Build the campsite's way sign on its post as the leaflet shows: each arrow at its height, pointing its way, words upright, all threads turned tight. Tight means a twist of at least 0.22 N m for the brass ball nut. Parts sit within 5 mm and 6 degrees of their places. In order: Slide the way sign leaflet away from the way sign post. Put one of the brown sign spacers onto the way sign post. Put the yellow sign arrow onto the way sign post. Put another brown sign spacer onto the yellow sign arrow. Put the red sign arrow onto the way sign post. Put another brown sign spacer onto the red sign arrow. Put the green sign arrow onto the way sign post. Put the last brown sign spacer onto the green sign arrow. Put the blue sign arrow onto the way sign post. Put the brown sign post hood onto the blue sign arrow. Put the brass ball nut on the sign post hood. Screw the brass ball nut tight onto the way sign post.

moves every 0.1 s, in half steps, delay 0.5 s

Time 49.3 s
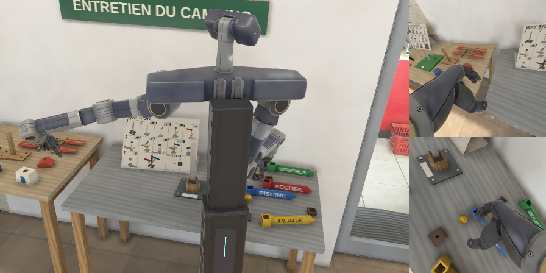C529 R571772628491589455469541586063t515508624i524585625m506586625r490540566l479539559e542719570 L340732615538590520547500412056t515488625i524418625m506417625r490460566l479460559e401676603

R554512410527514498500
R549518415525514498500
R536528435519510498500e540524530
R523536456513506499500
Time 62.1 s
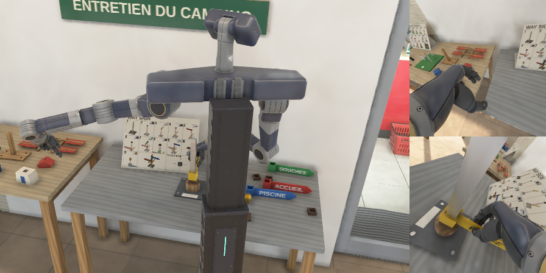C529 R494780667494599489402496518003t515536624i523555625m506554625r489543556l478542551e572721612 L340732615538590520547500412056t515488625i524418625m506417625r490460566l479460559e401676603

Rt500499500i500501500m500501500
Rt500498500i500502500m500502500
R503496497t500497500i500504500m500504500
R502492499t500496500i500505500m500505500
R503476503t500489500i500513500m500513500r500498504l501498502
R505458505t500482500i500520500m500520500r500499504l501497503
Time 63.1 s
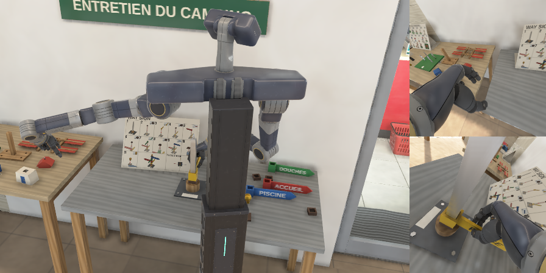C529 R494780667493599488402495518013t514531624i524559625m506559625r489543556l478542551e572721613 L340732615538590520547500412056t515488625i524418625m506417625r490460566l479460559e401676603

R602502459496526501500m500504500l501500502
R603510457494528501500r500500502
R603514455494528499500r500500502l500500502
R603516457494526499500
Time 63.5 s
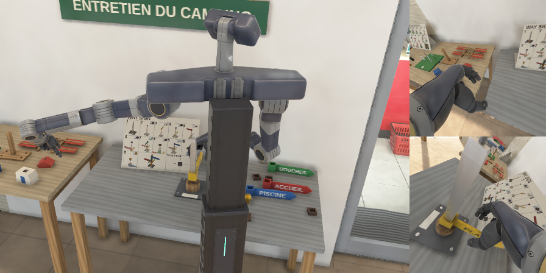C529 R499766668492599488403495522069t515504625i524588626m506587626r490541562l478539555e574722611 L340732615538590520547500412056t515488625i524418625m506417625r490460566l479460559e401676603

R603516457494526501500l500500502
R605516457494526501500r500499501
R605516455494526501500
R605516455496526501500
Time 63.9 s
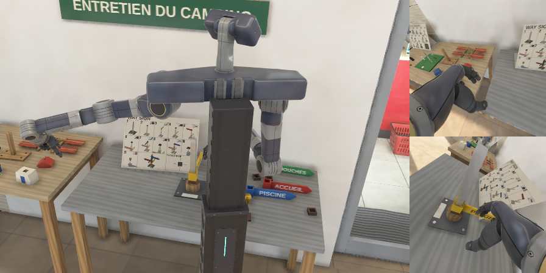C529 R520766659488598486409495541080t515499625i524594625m506594625r490541564l479539558e573725588 L340731614538590520547500412056t515488625i524418625m506417625r490460566l479460559e401676603

R603516455495528503500
R603516455495528503500
R605516457496526501500
R605514457495526503500
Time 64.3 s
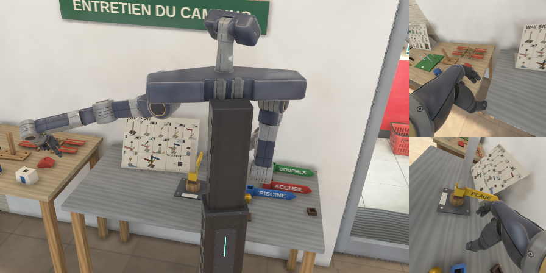C529 R542769651485598485419496559080t515500625i524594625m506594625r490540566l478539560e563724572 L340732615538590520547500412056t515488625i524418625m506417625r490460566l479460559e401676603

R605514457495528503500
R603516457495528503500
R603514457495526503500
R603514457497526503500
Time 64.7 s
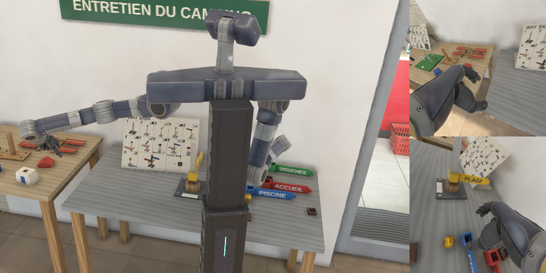C529 R564773641480597486434497575080t515500625i524594625m506594625r490540566l478539560e555722568 L340732615538590520547500412056t515488625i524418625m506417625r490460566l479460559e401676603

R603514457497528503500
R603514457495528503500
R603514457495526503500
R603514455497526503500
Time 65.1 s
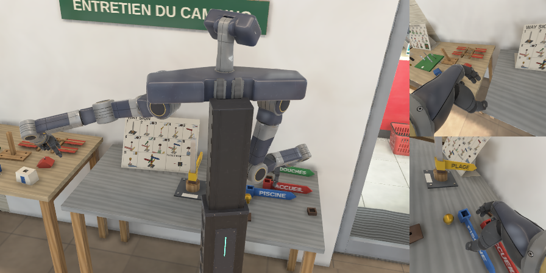C529 R586776633474596488451498587080t515500625i524594625m506594625r490540566l478539560e554723573 L340732615538590520547500412056t515488625i524418625m506417625r490460566l479460559e401676603

R603514455497528503500
R603514457497528503500e584492528
R599516458497526503500
R592520458497524503500
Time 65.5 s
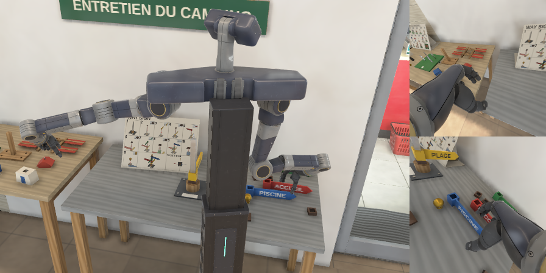C529 R608778624469595492470498595080t515500625i524594625m506594625r490540566l478539560e562725584 L340732615538590520547500412056t515488625i524418625m506417625r490460566l479460559e401676603

R570528467500520502500
R547534476500514502500
R522530487498508500500
R503522495
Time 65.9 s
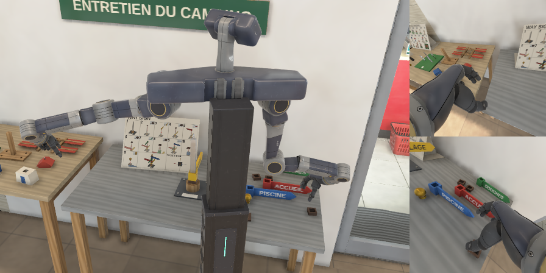C529 R630782615464593498490499600080t515500625i524594625m506594625r490540566l478539560e579725593 L340732615538590520547500412056t515488625i524418625m506417625r490460566l479460559e401676603

R497512497
R499504498
R500500498500500500500
hold
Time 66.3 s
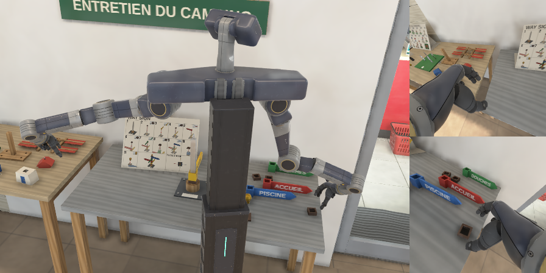C529 R644788609462592502504499600080t515500625i524594625m506594625r490540566l478539560e595721594 L340731615538590520547500412056t515488625i524418625m506417625r490460566l479460559e401676603

R500504500t500503500i500495500m500496500
R494520501t500504500i500494500m500495500
R486538499i500494500
R484546498t499504500i500494500m500495500
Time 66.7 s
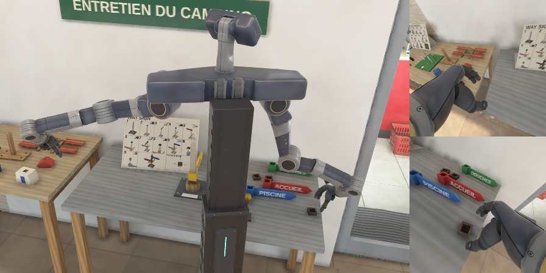C529 R643790608463593502505500600080t515500625i524594625m506594625r490540566l478539560e595721594 L340732615538590520547500412056t515488625i524418625m506417625r490460566l479460559e401676603

R484546500t499504500i500494500m500495500
R487534501i500494500m500495500
R492520498t500503500i500494500m500495500
Rt500503500i500495500m500495500
R500502498t500503500i500495500m500495500
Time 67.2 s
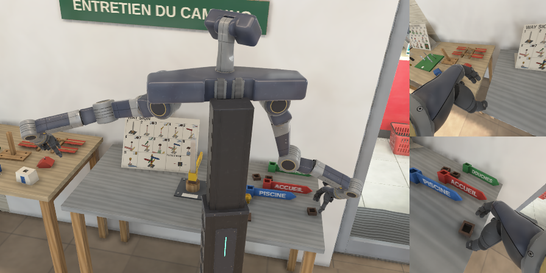C529 R642794609462593502504500600071t516503625i524588625m506590625r490540566l478539560e595721594 L340732615538590520547500412056t515488625i524418625m506417625r490460566l479460559e401676603

Rt500504500i500495500m500495500
Ri500495500m500495500
Rt500504500i500495500m500495500
Rt500504500i500496500m500495500
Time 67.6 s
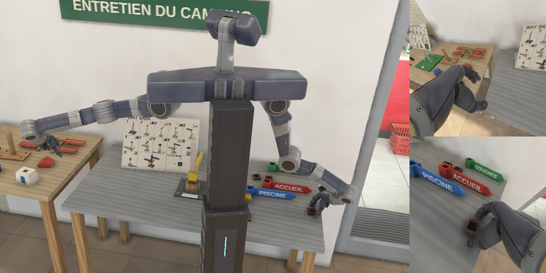C529 R639802609462593502504500600061t515507625i524581625m506584626r490540566l478539560e595721593 L340731615538590520547500412056t515488625i524418625m506417625r490460566l479460559e401676603

Rt500504500i500496500m500495500
R500502498t500505500i500496500m500495500
Rt500505500i500496500m500495500
Rt500505500i500496500m500495500
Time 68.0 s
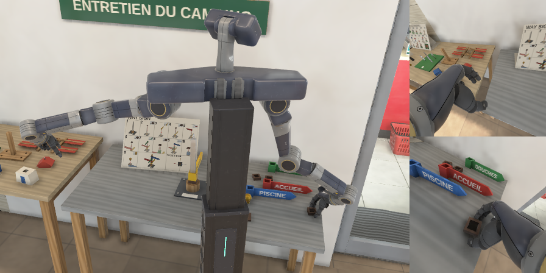C529 R639802609463593502505500600052t515511625i524575625m506579625r490540566l478539560e595721593 L340732615538590520547500412056t515488625i524418625m506417625r490460566l479460559e401676603

Rt500501500i500501500m500495500
Ri500501500m500495500
Rt500502500i500499500m500499500
Rt501508499i500496499m499498499r500500499l501500499
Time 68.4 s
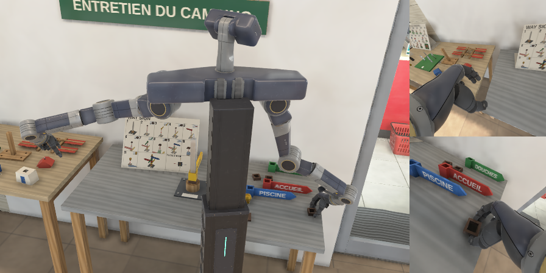C529 R639802609463593502505500600042t515515625i524570625m507574625r490540566l478539560e595721593 L340732615538590520547500412056t515488625i524418625m506417625r490460566l479460559e401676603

Rt501512498i499494499m499496498r500500497l501500497
Rt501514497i499493498m499495498
R502498499t501513498r500500497
R502480499t500509499i500495499m500496499r500500497l501501497
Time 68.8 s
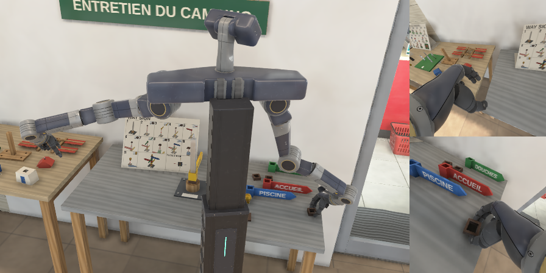C529 R639802609463593502505500600039t515516625i524570625m507570626r490540566l478539560e595721593 L340732615538590520547500412056t515488625i524418625m506417625r490460566l479460559e401676603

R500456500
R493434502500498500500r500500497
R484418506502494500500r500501497l500500498
R461418517504486501500t501511498i499494499m500495499l500500498
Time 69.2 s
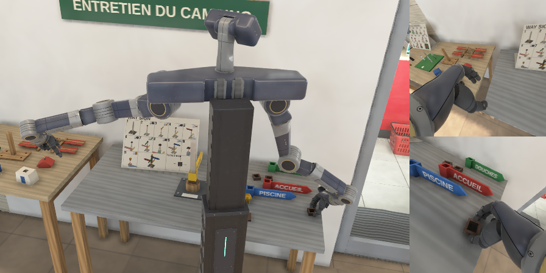C529 R638802609463593502505500600036t515519624i524569625m506569625r490540564l479539557e595721593 L340732615538590520547500412056t515488625i524418625m506417625r490460566l479460559e401676603

R438426528504480499500t501512498r500501497l500500498
R421438537504476499500t501513498l500501498
R416446540506474499500m500494498r500501498
R415448539506474501500t501512498
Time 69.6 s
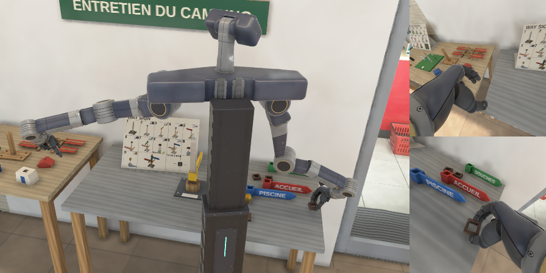C529 R638791609463593501503500600036t514518625i524569625m506569625r490540560l479540554e590722594 L340731615538590520547500412056t515488625i524418625m506417625r490460566l479460559e401676603

R414450541506472501500i499493498r500501499l500501499
R414450541506472501500
R415450539508474502500
R416450540508474502500i499494499r499501499
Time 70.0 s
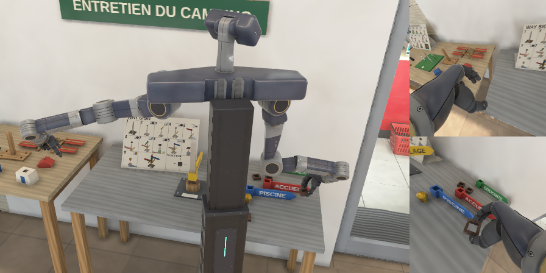C529 R624776616465594498488498599036t514519624i524569626m507570625r490541557l479540552e576725592 L340732615538590520547500412056t515488625i524418625m506417625r490460566l479460559e401676603

R416450542506474501500
R416450542506474501500
R416450540506474501500
R416450540508474502500
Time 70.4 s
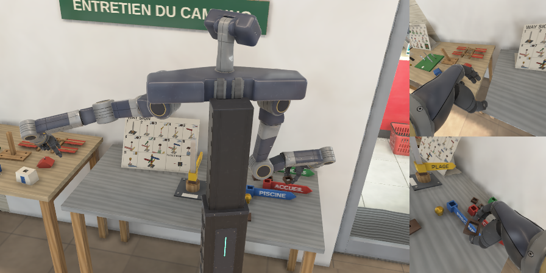C529 R605764625466594494468494595036t514518624i524568625m507569625r490542556l478542551e563725585 L340732615538590520547500412056t515488625i524418625m506417625r490460566l479460559e401676603

R418450540508474502500
R418448540505474503500
R418448540505474503500
R416450540506474501500
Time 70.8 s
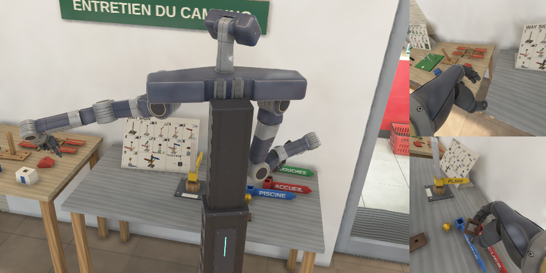C529 R586753634468594492450490586036t514518624i524569625m507569625r489543556l478542551e557724578 L340732615538590520547500412056t515488625i524418625m506417625r490460566l479460559e401676603

R416450540505474503500
R416448540505474503500
R417450538505474503500
R415452537503474503500
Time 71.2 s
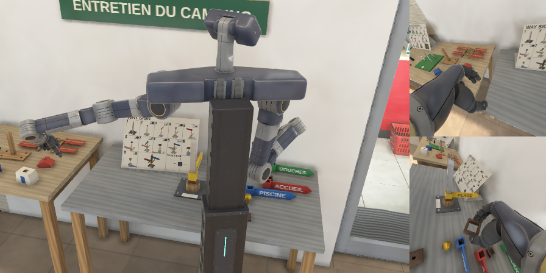C529 R567742643469595489434487574036t514518624i524569626m507569625r489543556l478542551e559724575 L340732615538590520547500412056t515488625i524418625m506417625r490460566l479460559e401676603

R411454536501474502500
R408458531500476500500
R407460529498476500500e529482595
R403464526493476496500
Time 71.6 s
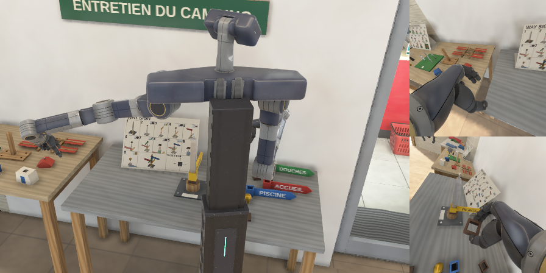C529 R548731651471595486420484558036t514518624i524569626m507569625r489543556l478542551e567725581 L340732615538590520547500412056t515488625i524418625m506417625r490460566l479460559e401676603

R402468522491480494500
R400474515490482491500
R403482510488482489500
R418492507488486489500
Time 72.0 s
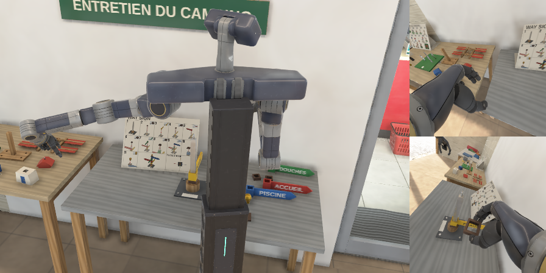C529 R528721658474595481410484541036t514518624i524569626m507569625r489543556l478542551e574725598 L340732615538590520547500412056t515488625i524418625m506417625r490460566l479460559e401676603

R437500507492490492500
R464508504495494497500
R485512501498498500500
R498510500t502510499m499496499
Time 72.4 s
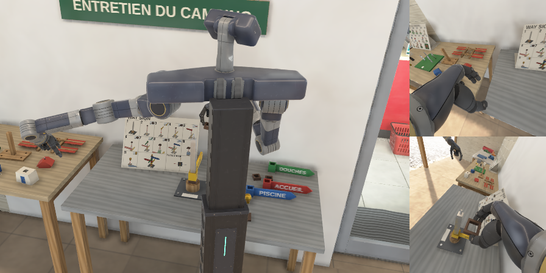C529 R506715662485594470404493527036t514518624i524569626m507569625r489543556l478542551e575717620 L340732615538590520547500412056t515488625i524418625m506417625r490460566l479460559e401676603

Rt502509499i500495499
hold
Rt501509499
Rm500497499
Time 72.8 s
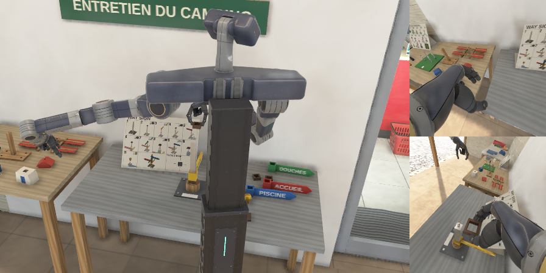C529 R494716663493593463402500520036t514518624i524569626m507569625r489543556l478542551e568711632 L340732615538590520547500412056t515488625i524418625m506417625r490460566l479460559e401676603

R502498499
hold
hold
hold
R498500483
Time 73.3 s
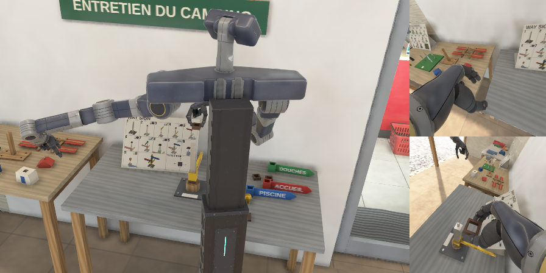C529 R493717663492593463402500520036t515518625i524569626m506569625r489543556l478542551e568711631 L340732615538590520547500412056t515488625i524418625m506417625r490460566l479460559e401676603

R493502468
R491504459
R492504457498502500500
R492508463t499509499r500500501l500500501
R495512476
R499518487
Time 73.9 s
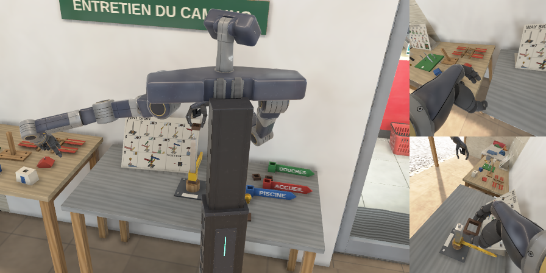C529 R493717661492593463402500520036t515518625i524569626m506569625r489543556l478542551e568711631 L340732615538590520547500412056t515488625i524418625m506417625r490460566l479460559e401676603

R501524494
R502526499
R504524499
R502522499
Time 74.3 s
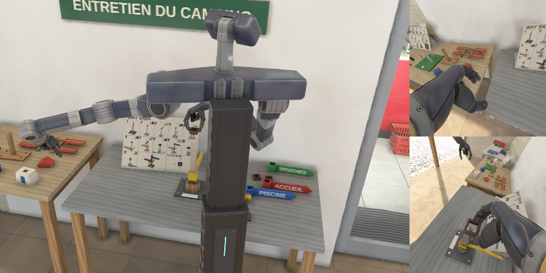C529 R491719653492592463402500521036t515518625i524569626m506569625r490543556l478542551e568715626 L340732614538590520547500412056t515488625i524418625m506417625r490460566l479460559e401676603

R502522499t502509499
R502526499
R502528499
R502536499
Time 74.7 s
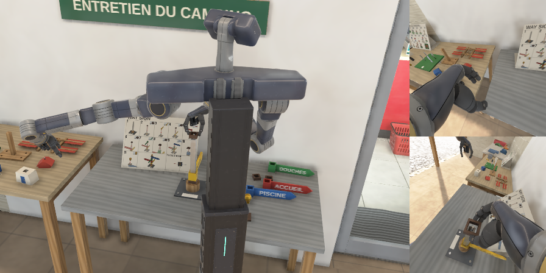C529 R490724652492592462402500521036t514518625i524568626m506569625r490543557l478542552e568716623 L340732615538590520547500412056t515488625i524418625m506417625r490460566l479460559e401676603

R502548499
R502566499
R502582499
R502590499
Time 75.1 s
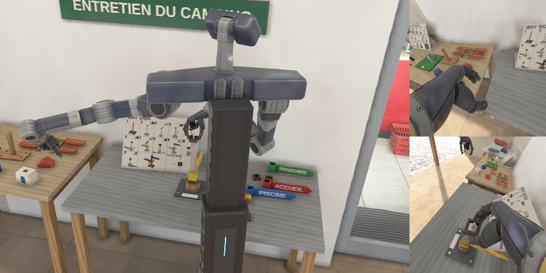C529 R490730652492592463402500521036t514518625i524568626m506569625r490543557l478542552e569718620 L340732615538590520547500412056t515488625i524418625m506417625r490460566l479460559e401676603

R502592499
R503590497t501511498i499494499m500496499r500501499
R502584499t501512498m500495499l501500499
R502570499t501513498
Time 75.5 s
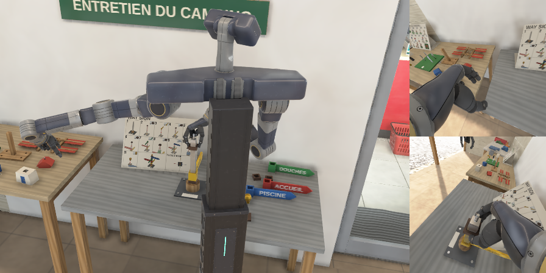C529 R490742652492592462402500521036t515518625i524568626m506569625r490543557l478542552e570720616 L340732615538590520547500412056t515488625i524418625m506417625r490460566l479460559e401676603

R502554499i499493498
R502534499
R502516499t500508499i499495499m500496499
R502506499i499495499
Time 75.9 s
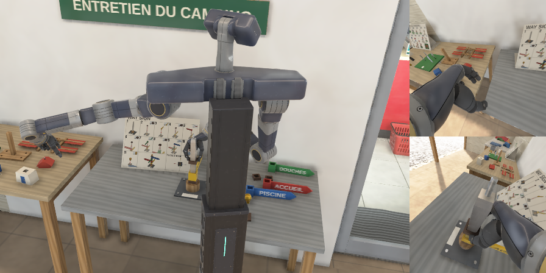C529 R490762652492592462402501521036t515518625i524569626m506569625r490543556l478542552e570722610 L340732615538590520547500412056t515488625i524418625m506417625r490460566l479460559e401676603

hold
hold
R502500499t501507499i500496499m500497499
Rt500502500i500499500m500499500
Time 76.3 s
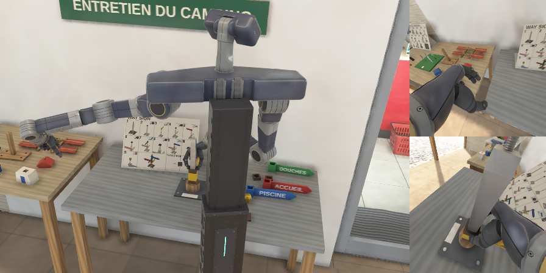C529 R491773652492592462402500521036t515518625i524568625m506569625r490543556l478542551e569722609 L340732615538590520547500412056t515488625i524418625m506417625r490460566l479460559e401676603

Rt500499500i500501500m500501500
R502498499t500498500i500502500m500502500
R502496499t500497500i500504500m500504500
R502492500t500496500i500505500m500505500
R504480509t500490500i500514500m500513500r500498503l500498504
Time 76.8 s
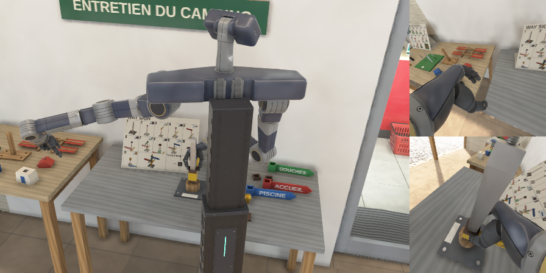C529 R490774652492592463402500521036t515518625i524569626m507569625r490543556l478542551e569722609 L340732615538590520547500412056t515488625i524418625m506417625r490460566l479460559e401676603

R507466522t500493500i500513500m500512500r500499503l500499503
R512448538r500498506l501498506e504486536
R522434544500504498500r500499503l501499504e507484539
R546436538503512495500t501500500r500500502l500500503
R572450525504522491500r500500502l500500502
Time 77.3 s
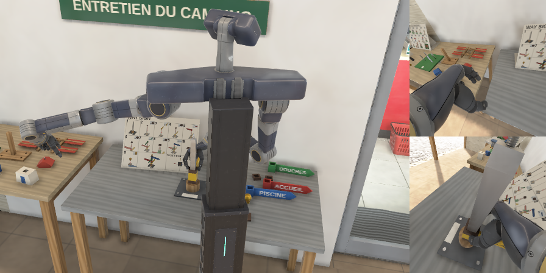C529 R491773652492592463402500521044t514514625i524573626m507573626r490543556l478542551e569722609 L340732615538590520547500412056t515488625i524418625m506417625r490460566l479460559e401676603

R589472507503528486500
R596488494503530486500r500500502
R597496490503532486500r500500502l501500501
R596498492504532484500r500500502l501500501
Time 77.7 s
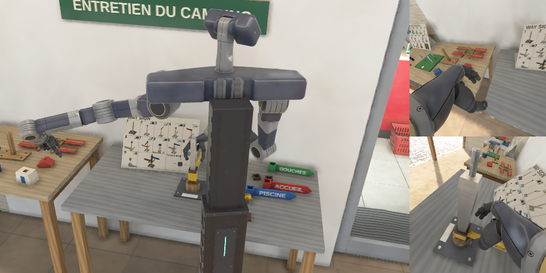C529 R493763660492593463403501522063t514508625i524585626m507585626r490541561l479539556e570720615 L340732615538590520547500412056t515488625i524418625m506417625r490460566l479460559e401676603

R596502492502532484500
R597502490502532484500r500499501l500500501
R595504490501532486500r500499501
R593506487503532488500
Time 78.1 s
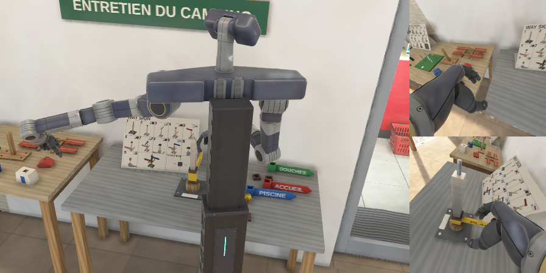C529 R510756663493594468409507541063t515508625i524586626m507585626r490541563l478539558e574723606 L340732615538590520547500412056t515488625i524418625m506417625r490460566l479460559e401676603

R593510489503532488500
R591512489505532489500
R587514488507532489500
R583516487506532491500
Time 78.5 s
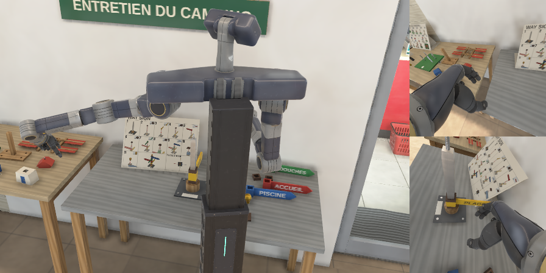C529 R531755662496596471423515562063t515508625i524586626m507585626r490541565l479539559e573725592 L340732615538590520547500412056t515488625i524418625m506417625r490460566l479460559e401676603

R581518489508532492500
R577522488510532492500
R575524487513532491500
R573524487513532491500
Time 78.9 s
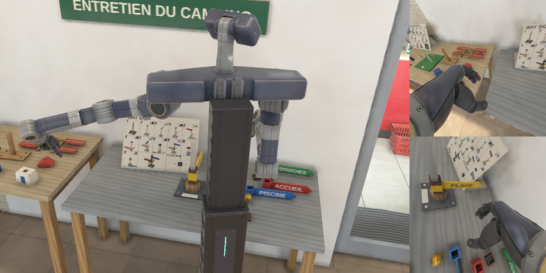C529 R551757661497597475442519580063t515508625i524586626m507585626r490540566l478539560e569725581 L340732615538590520547500412056t515488625i524418625m506417625r490460566l479460559e401676603

R571524486511532490500
R571526488511532490500
R571526488511532490500
R571526488511532488500e473494492
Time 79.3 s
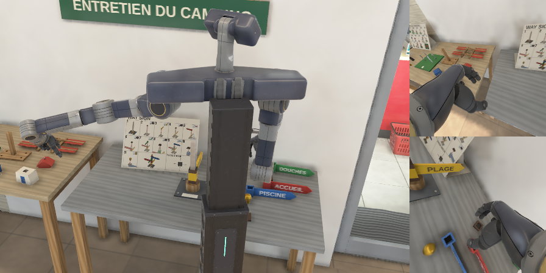C529 R568761659497598482465516592063t515508625i524586626m507585626r490540566l478539560e563724573 L340732615538590520547500412056t515488625i524418625m506417625r490460566l479460559e401676603

R569530488509532488500e476494496
R564536489509528490500
R551542492506522491500
R536546494504516493500
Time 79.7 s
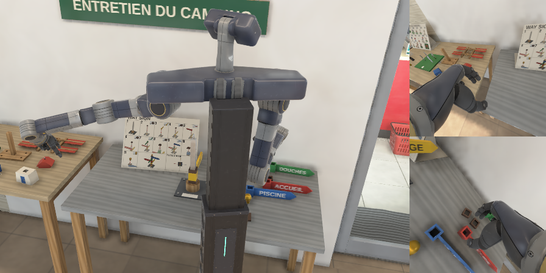C529 R584767657501600491489509599063t515508625i524586626m507585626r490540566l478539560e557722567 L340732615538590520547500412056t515488625i524418625m506417625r490460566l479460559e401676603

R521536497
R509526496
hold
R500504498
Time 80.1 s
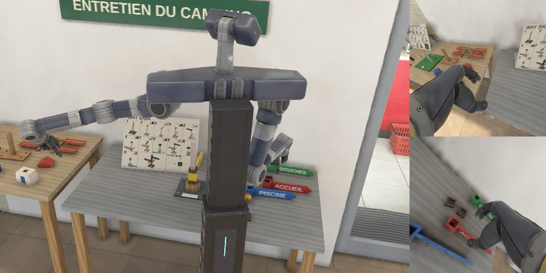C529 R599774655507600497513502599063t515508625i524586626m507585626r490540566l478539560e552721567 L340732615538590520547500412056t515488625i524418625m506417625r490460566l479460559e401676603

hold
hold
R504514499t500503500i500497500m500496500
R507530498t500504500i500496500m500495500
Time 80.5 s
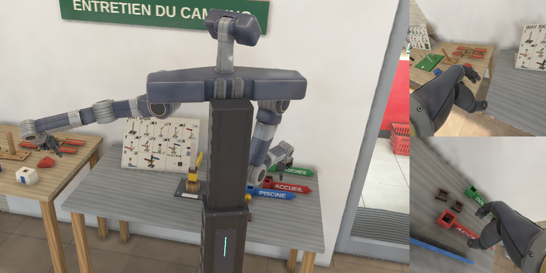C529 R604782654510599498520500598063t515508625i524586626m507585626r490540566l478539560e552721567 L340732615538590520547500412056t515488625i524418625m506417625r490460566l479460559e401676603

R507544498i500496500m500495500
R507554498t500504500i500495500m500494500
R507550498t500504500i500495500m500494500
R507538498i500495500m500494500
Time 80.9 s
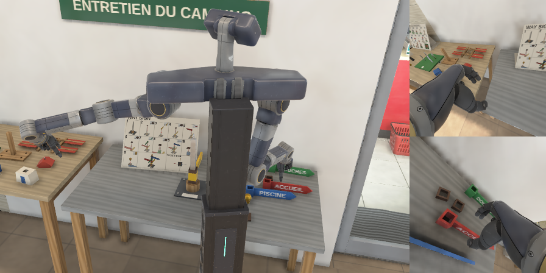C529 R604782654510599498520500598063t515508625i524585626m507585626r490540566l478539560e552721567 L340732615538590520547500412056t515488625i524418625m506417625r490460566l479460559e401676603

R504524499t500504500i500495500m500494500
R502514499t499504500i500494500m500494500
Rt499504500i500494500m500494500
Rt500505500i500494500m500494500
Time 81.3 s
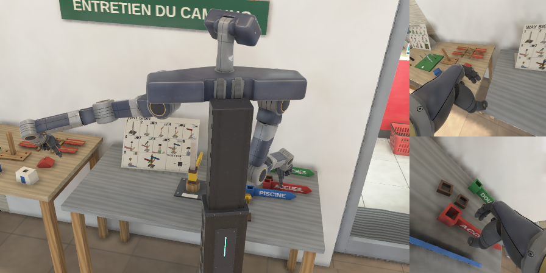C529 R605793654510599498520500598052t515512625i524580626m507578626r490540566l478539560e554722569 L340732615538590520547500412056t515488625i524418625m506417625r490460566l479460559e401676603

Rt500505500i500494500m500494500
Rt500505500i500494500m500494500
Rt500506500i500494500m500494500
Rt500506500i500494500m500494500
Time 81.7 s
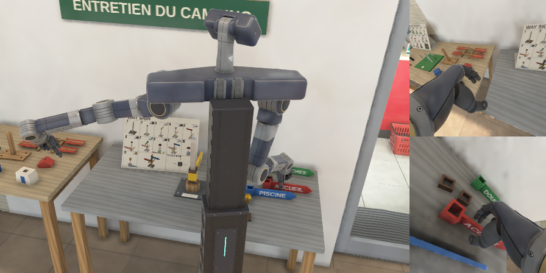C529 R606798654510599498520500598040t515517625i524573626m507571626r490540566l478539560e555722570 L340732615538590520547500412056t515488625i524418625m506417625r490460566l479460559e401676603

Rt500506500i500494500m500494500
Rt500506500i500494500m500494500
Rt500506500i500493500m500494500
Rt500506499i500493499m500499499
